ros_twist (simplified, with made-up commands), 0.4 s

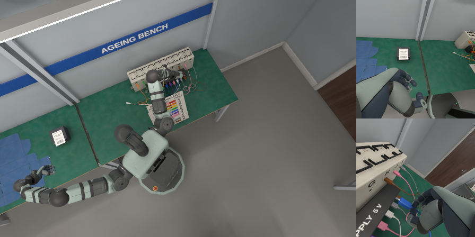R 295 -658 974, 17 -10 -98, -60 -80 -2, 0, tips 14 30 90, 16 43 92, 5 37 53, -8 36 47. L 448 417 1152, -55 -59 -59, -81 18 56, 10, tips 14 -24 90, 14 -55 91, 6 -37 63, -8 -34 55. Base. Camera -192 38 2523, 16 -25 -95, -80 -61 2

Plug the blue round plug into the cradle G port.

right_twist: {linear: {x: 0.002, y: -0.034, z: -0.111}, angular: {x: 0.00, y: 0.06, z: -0.14}}
right_gripper: {position: 0.000}
right_thumb: {thumb_x: -0.002, thumb_y: -0.002, thumb_z: 0.002}
right_index: {index_x: -0.003, index_y: 0.006, index_z: 0.004}
right_middle: {middle_x: 0.000, middle_y: 0.000, middle_z: -0.003}
right_ring: {ring_x: 0.000, ring_y: 0.000, ring_z: 0.000}
left_twist: {linear: {x: 0.000, y: -0.001, z: 0.000}, angular: {x: 0.00, y: 0.00, z: 0.00}}
left_gripper: {position: 0.010}
left_thumb: {thumb_x: 0.000, thumb_y: 0.000, thumb_z: 0.000}
left_index: {index_x: 0.000, index_y: 0.000, index_z: 0.000}
left_middle: {middle_x: 0.000, middle_y: 0.000, middle_z: 0.000}
left_ring: {ring_x: 0.000, ring_y: 0.000, ring_z: 0.000}
cmd_vel: {linear: {x: 0.000, y: 0.000}, angular: {z: 0.000}}
